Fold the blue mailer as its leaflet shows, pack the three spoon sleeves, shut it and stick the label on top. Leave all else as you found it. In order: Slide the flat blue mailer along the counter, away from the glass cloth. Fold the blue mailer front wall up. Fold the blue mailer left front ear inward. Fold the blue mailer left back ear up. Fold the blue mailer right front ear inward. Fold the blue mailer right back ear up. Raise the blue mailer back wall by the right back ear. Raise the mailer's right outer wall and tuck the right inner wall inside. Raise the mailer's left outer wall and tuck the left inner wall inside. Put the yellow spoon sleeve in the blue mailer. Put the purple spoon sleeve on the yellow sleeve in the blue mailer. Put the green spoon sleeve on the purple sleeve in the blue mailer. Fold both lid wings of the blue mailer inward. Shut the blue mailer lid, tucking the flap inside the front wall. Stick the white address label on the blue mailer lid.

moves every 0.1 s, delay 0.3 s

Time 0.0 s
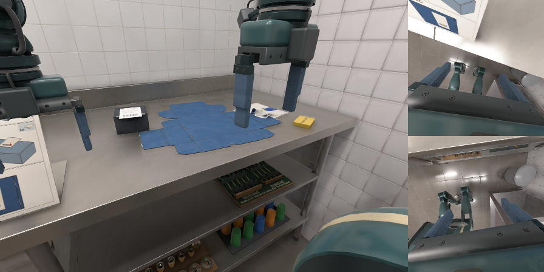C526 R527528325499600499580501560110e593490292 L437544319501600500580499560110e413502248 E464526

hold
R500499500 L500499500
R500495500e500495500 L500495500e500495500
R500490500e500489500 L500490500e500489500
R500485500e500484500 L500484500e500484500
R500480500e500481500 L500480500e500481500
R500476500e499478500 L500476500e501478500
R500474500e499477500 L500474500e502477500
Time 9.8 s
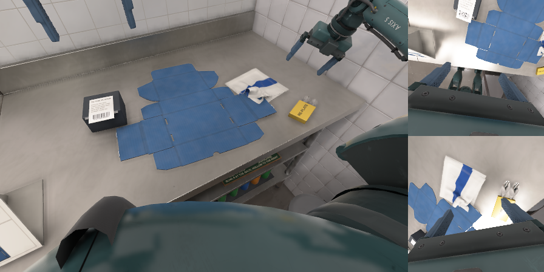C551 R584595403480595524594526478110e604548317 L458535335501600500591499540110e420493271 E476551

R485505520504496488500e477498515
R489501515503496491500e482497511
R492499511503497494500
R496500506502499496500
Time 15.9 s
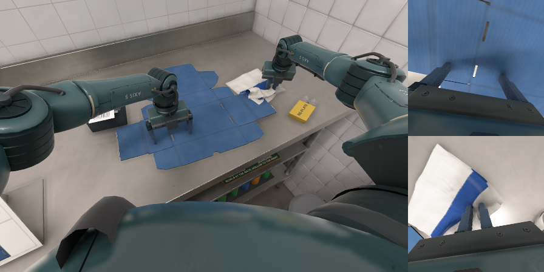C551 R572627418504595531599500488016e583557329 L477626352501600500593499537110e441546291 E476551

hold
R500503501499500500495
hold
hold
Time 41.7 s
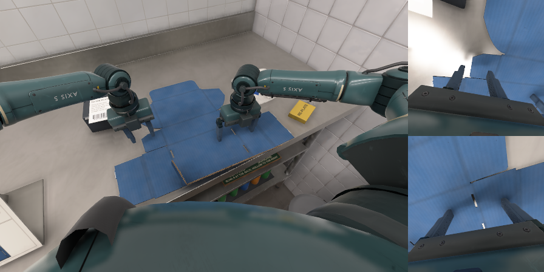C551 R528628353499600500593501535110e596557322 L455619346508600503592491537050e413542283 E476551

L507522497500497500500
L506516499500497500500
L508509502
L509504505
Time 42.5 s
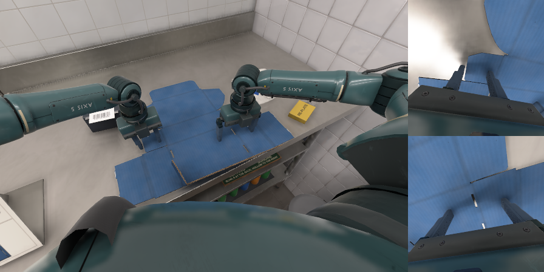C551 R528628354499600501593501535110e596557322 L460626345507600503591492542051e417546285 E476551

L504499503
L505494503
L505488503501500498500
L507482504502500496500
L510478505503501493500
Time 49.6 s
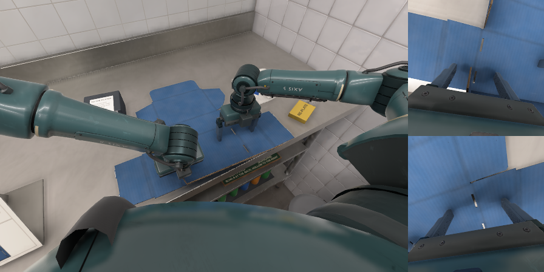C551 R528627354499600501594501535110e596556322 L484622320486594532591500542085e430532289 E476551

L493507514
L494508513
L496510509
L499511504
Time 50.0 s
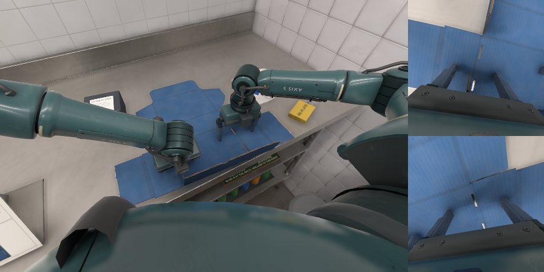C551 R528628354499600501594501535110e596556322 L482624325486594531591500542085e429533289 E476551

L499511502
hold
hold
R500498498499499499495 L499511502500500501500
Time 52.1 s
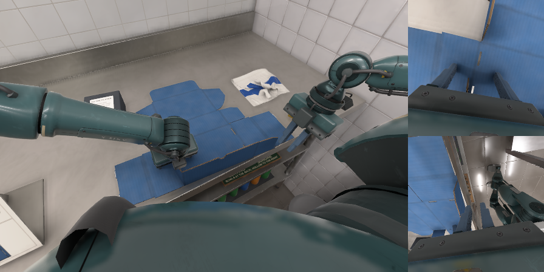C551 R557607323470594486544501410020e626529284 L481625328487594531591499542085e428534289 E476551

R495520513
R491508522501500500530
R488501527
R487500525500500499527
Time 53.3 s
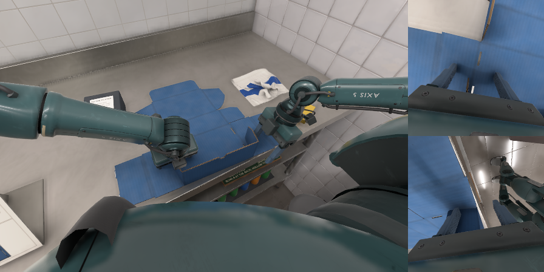C551 R541623333469594486541500409069e617545303 L481625328486594531591499542085e428534289 E476551

R488501495e496501505
R492501496499500500481e496504504
R495501498
R497501499500500500486
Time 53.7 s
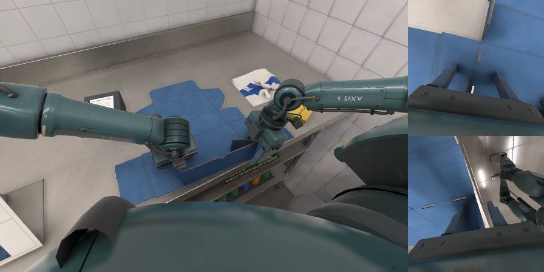C551 R533623329469594486541500409042e614546307 L481626328486594531591499542085e428534289 E476551

hold
hold
hold
hold
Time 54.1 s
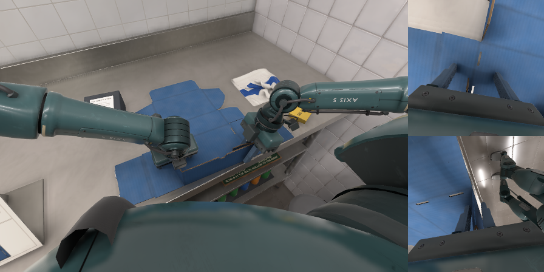C551 R531623328469594486541500409019e614547307 L481625328486594531591499542085e428534289 E476551

hold
R501501501499500500517
R502498503
R504494506500500500530
R509488512
R515484515
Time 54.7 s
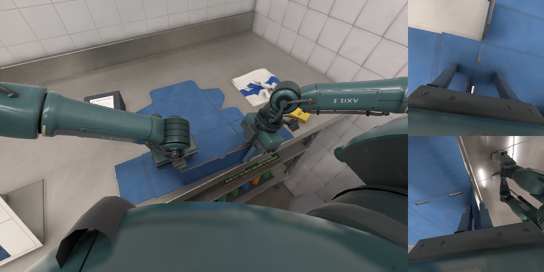C551 R531623328469594486541500409025e614547307 L481625328486594531591499542085e428534289 E476551

R516481514
R513478511
R513473513
R513471519500497500500
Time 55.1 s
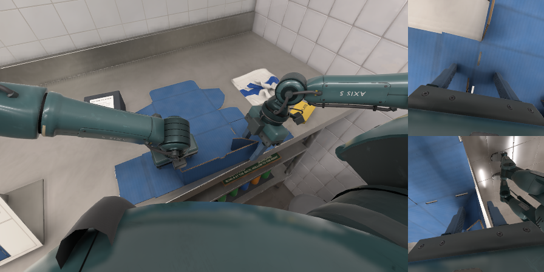C551 R536617332469594486541500409050e616544304 L481625328486594531591499542085e428534289 E476551

R509476529505483500500
R503485538511468499500
R499492543514460499500
R497496546514457499500
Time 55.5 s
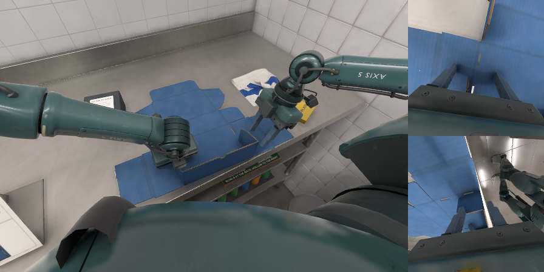C551 R541606339469594486544501410050e617541303 L481625328486594531591499542085e428534289 E476551

R496501545513457498500
R494507544512457497500
R493517539511457497500e472507525
R491526535510457496500
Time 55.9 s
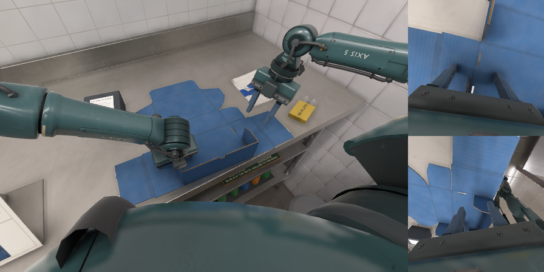C551 R541603353476597489581513443050e611544311 L481625328486594531591499542085e428534289 E476551

R491530531509456496500
R491530526508459496500
R493526522505474497500
R494521517
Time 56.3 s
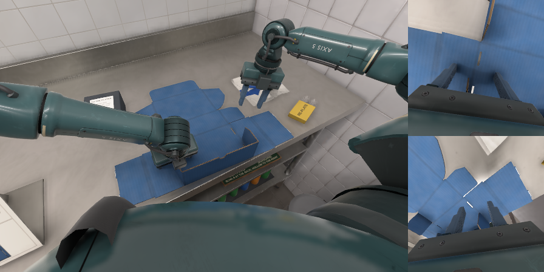C551 R537610371487599494599513511050e597549323 L481626328486594531591499542085e428534289 E476551

R496513511
hold
hold
hold
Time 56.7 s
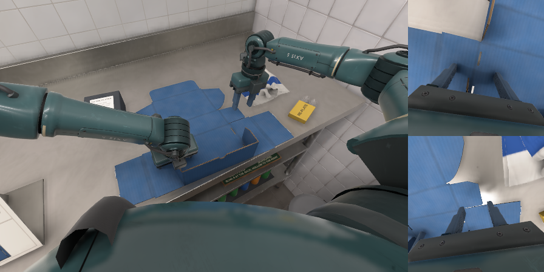C551 R535619379492600496591509541050e590553327 L481626328486594531591499542085e428534289 E476551

hold
hold
R500502502
R500503503500499500500
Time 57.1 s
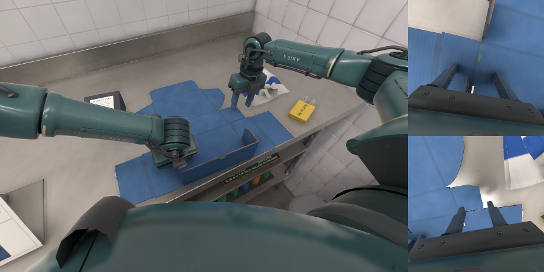C551 R534619379492600497591508541050e590553327 L481626328486594531591499542085e428534289 E476551

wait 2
R500501501
R500503501
R499511501
R497520502
R497522502
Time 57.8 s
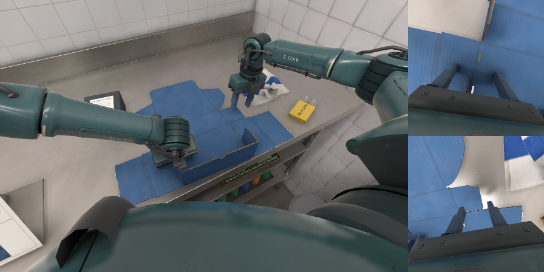C551 R534620380492600497591508542050e589553327 L481626328486594531591499542085e428534289 E476551

R497518501
R494510499
R491505497
R492502498
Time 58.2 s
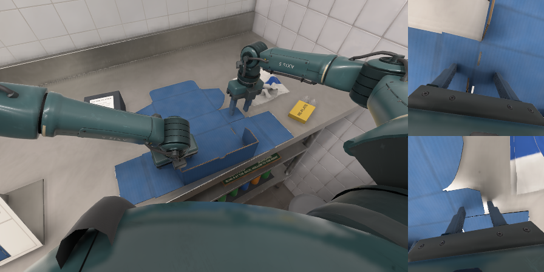C551 R533627380492600497591508542050e587556327 L481626328487594531591499542085e428534289 E476551

R496502500
R497502500499500501500
hold
hold
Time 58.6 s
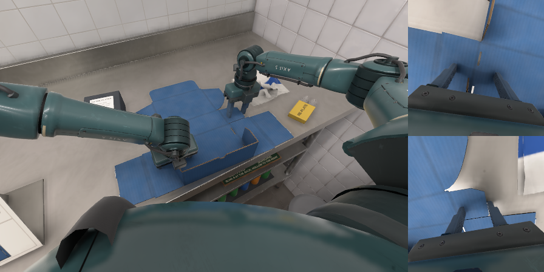C551 R531628379493600497591508541051e586556328 L481626328486594531591499542085e428534289 E476551

R497501500
R497499500
R496495500
R495489499
R493483499498502504500
R491480498496505506500
R489481498495507507500
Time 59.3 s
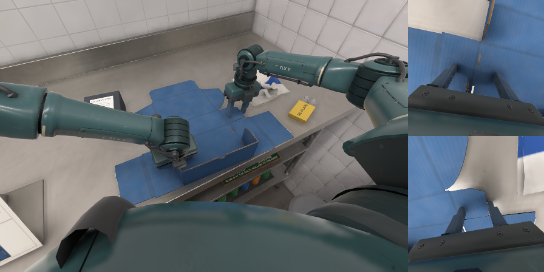C551 R531627379493600497591508541051e586556328 L481625328486594531591499542085e428534289 E476551

R488485498495509507500
R488488498495510508500
R488489498494510508500
R488491498494509507500
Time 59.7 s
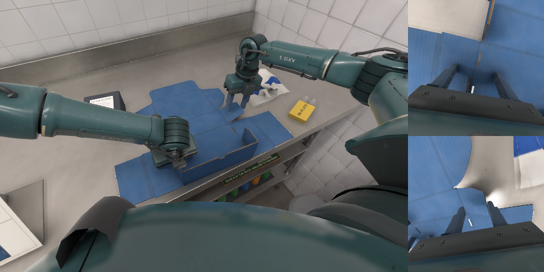C551 R529618378486599494593515534051e588554328 L481626328486594531591499542085e428534289 E476551

R487493498493509507500
R487494498493509507500
R488494498494510507500
R494491502493511507500
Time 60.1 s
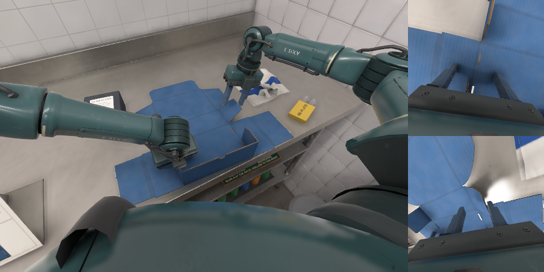C551 R526613378477597489595525520051e588553328 L481626328486594531591499542085e428535289 E476551

R503490506492511508500
R518500512493507508500
R528512514495503507500
R522513511
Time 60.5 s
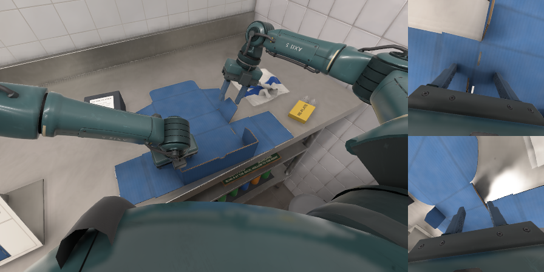C551 R523609377466593484594534503050e589553327 L481625328487594531591499542085e428534289 E476551

hold
hold
hold
R507522505500500501500
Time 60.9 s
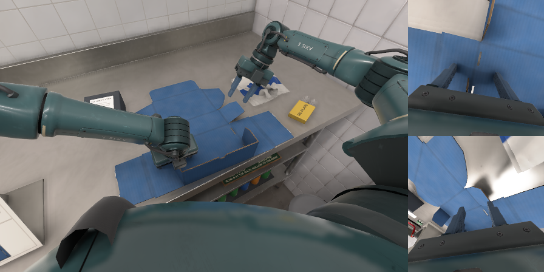C551 R531611381459589481591542496050e590555326 L481625328486594531591499542085e428534289 E476551

R513540508499500502500
R507537504
R494518499
R486504495
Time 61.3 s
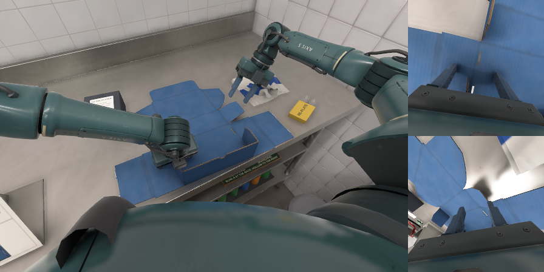C551 R533617382458589481591542497050e589558326 L481626328487594531591499542085e428535289 E476551

R484498494
R484490494
R485483495
R482481493501500498500
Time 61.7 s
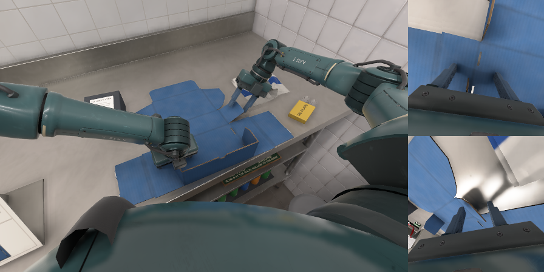C551 R530623381457588480590543496050e587559326 L481626328486594531591499542085e428534289 E476551

R479484492502499496500
R477490491503497494500
R477497490505496494500
R477504490505495495500
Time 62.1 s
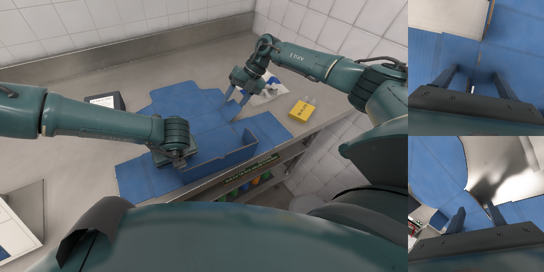C551 R524617378458589481591542497050e588558327 L481626328486594531591499542085e428534289 E476551

R478510490504494495500e490499505
R478516490505491495500
R480520491507489494500
R484522492507488493500
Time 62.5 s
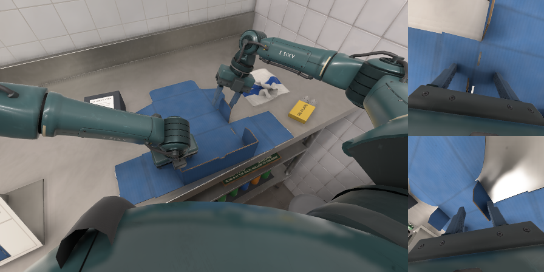C551 R515614374466593485594535504050e586556328 L481626328486594531591499542085e428535289 E476551

R490521494506489493500
R494517497504492496500
R497513499
hold
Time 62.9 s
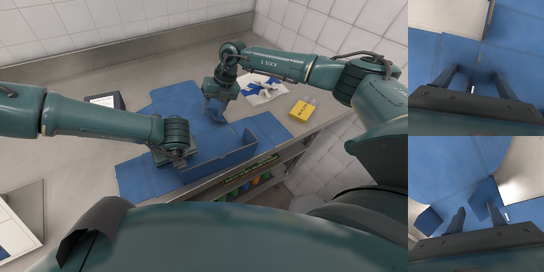C551 R507621369477597489595525520050e580557331 L481625328486594531591499542085e428534289 E476551

hold
hold
R500504501
R502497502
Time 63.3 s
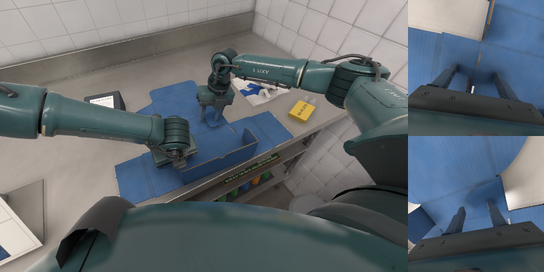C551 R506625368481598492594520528050e578558331 L481625328486594531591499542085e428534289 E476551

R505490503499500500500
R508486505501497498500
R511488505503493496500
R512491504504491494500
R513492505504491493500
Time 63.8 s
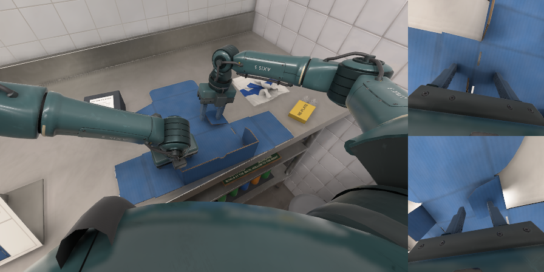C551 R507622368482598492594520529050e578557331 L481625328487594531591499542085e428534289 E476551

R519495509504494491500
R525498512505498489500
R519500510503500492500
hold
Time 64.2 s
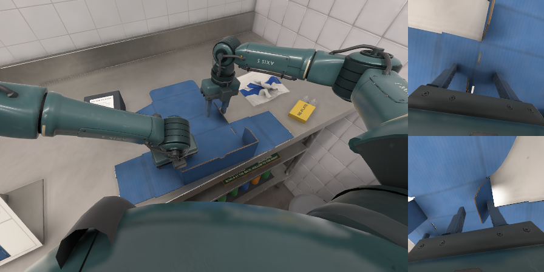C551 R513617370493600497591508541050e580553332 L481625328486594531591499542085e428534289 E476551

hold
hold
hold
hold
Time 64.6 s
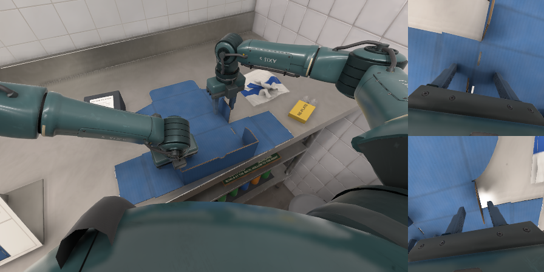C551 R518617373500600500591500542050e581552332 L481625328486594531591499542085e428534289 E476551

R498501511498500500497
R497500520496500499496
R496499525496500498500
R496499523496500498497
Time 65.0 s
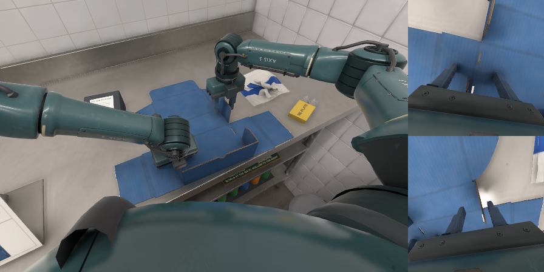C551 R518617374500600499591500542047e579552332 L481625328486594531591499542085e428534289 E476551

R498500515
R499501507499500500497
hold
R500501501500500500497
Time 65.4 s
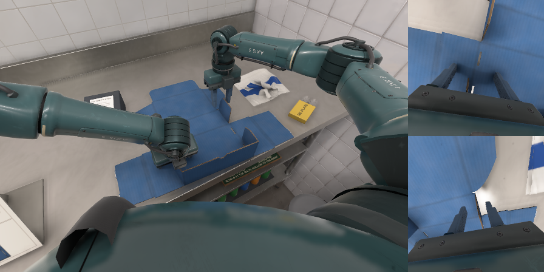C551 R517616382503600494591500542043e570552335 L481625328487594531591499542085e428534289 E476551

hold
R500502502500500500497
R500502502
R500502501500500500497
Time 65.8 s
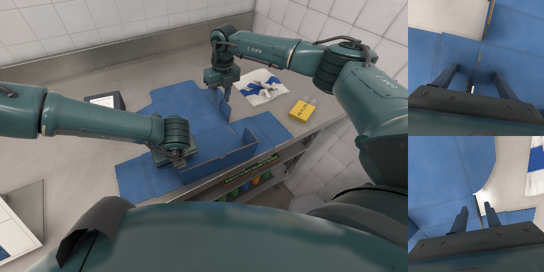C551 R517616382502600494591500542037e570552335 L481625328486594531591499542085e428534289 E476551

hold
R500502502499500500497
R500501502
R500501502500500500497
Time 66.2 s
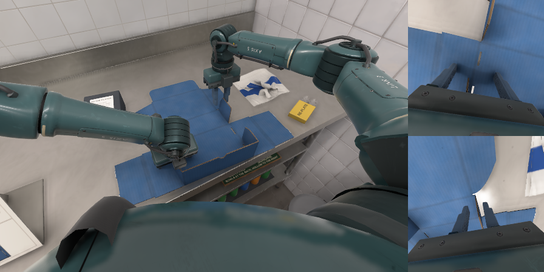C551 R517616382502600494591500542031e570552335 L481625328486594531591499542085e428534289 E476551

R500501501
R500502501500500500497
hold
R500502502499500500497
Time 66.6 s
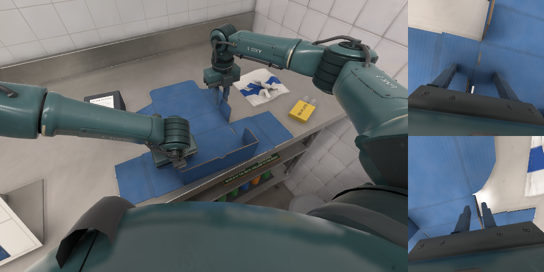C551 R517616382502600494591500542025e570552335 L481625328486594531591499542085e428534289 E476551

hold
R500501501500500500497
hold
R500501502500500500497
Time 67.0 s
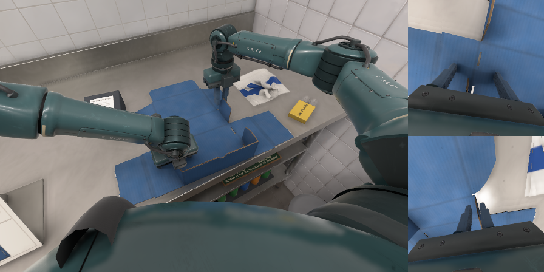C551 R517616383502600493591501542019e570552335 L481625328486594531591499542085e428534289 E476551

hold
R500501502500500500497
hold
R500502501500500500497
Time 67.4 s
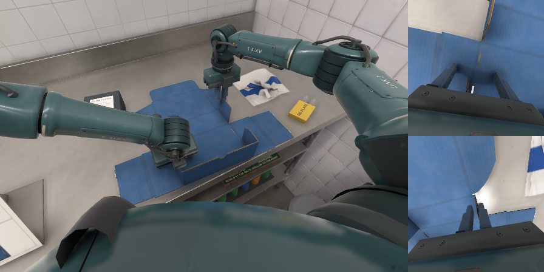C551 R517616383502600494591500542013e570552335 L481625328486594531591499542085e428534289 E476551

hold
R500502501499500500497
hold
R500501501500500500500
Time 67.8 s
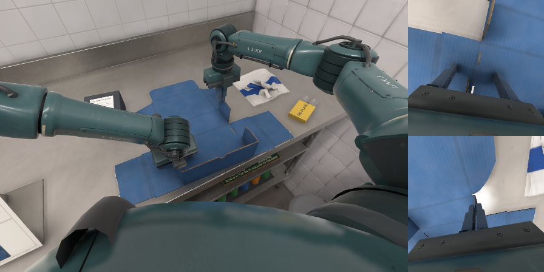C551 R517616382502600494591500542005e570552335 L481625328486594531591499542085e428534289 E476551

R501499499502500500500
R502496497504500502500
R503493494506500503509
R504490491507500504500
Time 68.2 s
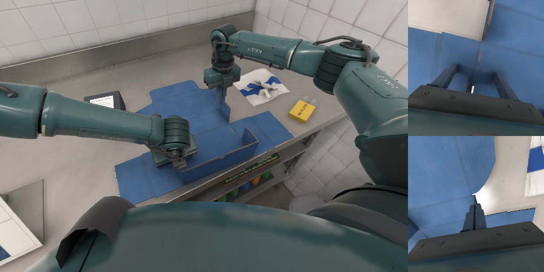C551 R517616382502600496591500542002e571552335 L481625328487594531591499542085e428534289 E476551

R506488487509500505500
R507489483510500505500
R508491479510500506500
R508493478511499506509
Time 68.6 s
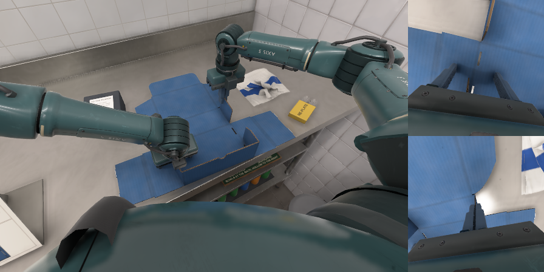C551 R519612379497599510591499541002e582550331 L481625328488594531592499540085e428534289 E476551

R508495476511499506500
R508497477512499506500
R508501477512499507500
R509505477512499506500
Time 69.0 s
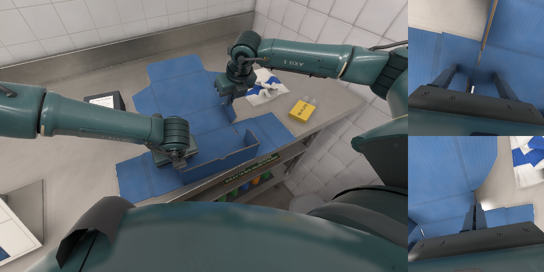C551 R522609372490596526591499541003e593549325 L481625328487594531592499539085e428534289 E476551

R509510477511499506500
R509514478511499505500
R509517479510499505500
R508520482510499504500
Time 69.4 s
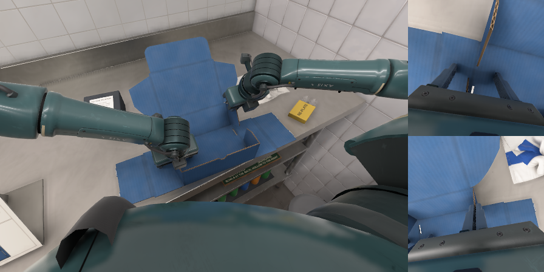C551 R525608364480587545591499541003e605548316 L481625328487594531592499539085e428534289 E476551

R506521485505499502500
R505520488
R503516494
hold
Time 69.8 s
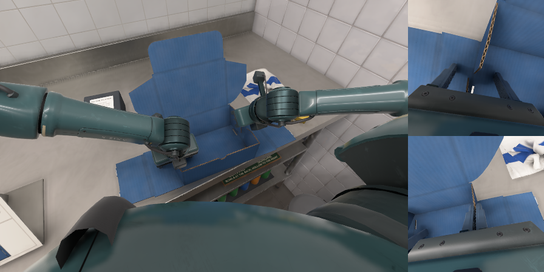C551 R529612356473575560591500541003e614548307 L481625329487594531592499539085e428534290 E476551

hold
R499508501
hold
R500508501
